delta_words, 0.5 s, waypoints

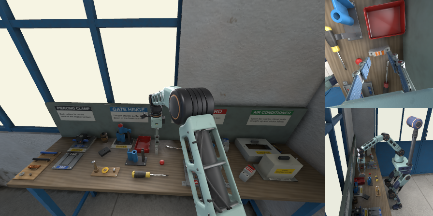R -35 534 581, 0 100 0, -6 0 100, 56. Base. Camera 1505, 0 47 89, 100 0 0

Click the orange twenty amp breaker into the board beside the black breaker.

R left 9 down 42 away 3 cw 1 B500500500
